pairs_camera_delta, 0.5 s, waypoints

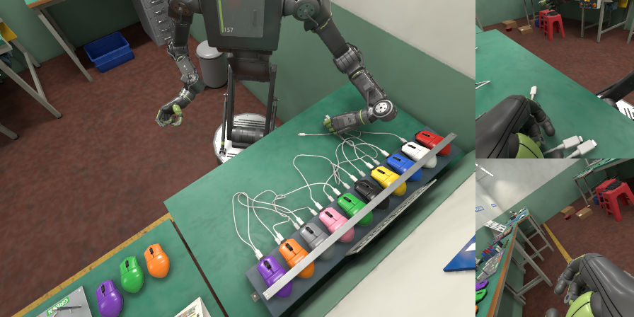R -279 -124 946, 3 99 -15, -100 4 5, 10, tips 18 29 106, 18 64 107, 6 43 74, -10 40 66, -22 39 60. L 408 -158 1018, -9 0 100, 96 -27 8, 9, tips 18 -29 106, 17 -64 108, 6 -43 74, -10 -41 66, -22 -39 59. Base. Camera 855, -5 -48 -87

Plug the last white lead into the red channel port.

R: position x=+0 y=+0 z=+0 rotation rx=+0.0 ry=+0.1 rz=+0.0 grip=+1 thumb thumb_x=+0 thumb_y=+0 thumb_z=+0 index index_x=+0 index_y=+0 index_z=+0 middle middle_x=+0 middle_y=+0 middle_z=+0 ring ring_x=+0 ring_y=+0 ring_z=+0 little little_x=+0 little_y=+0 little_z=+0 | L: position x=-10 y=+12 z=+22 rotation rx=+0.7 ry=-0.1 rz=-0.1 grip=+1 thumb thumb_x=+0 thumb_y=+1 thumb_z=+0 index index_x=+0 index_y=-1 index_z=+0 middle middle_x=+0 middle_y=+0 middle_z=+0 ring ring_x=+0 ring_y=+0 ring_z=+0 little little_x=+0 little_y=+0 little_z=+0 | base forward=+0 left=+0 turn_left=+0.0
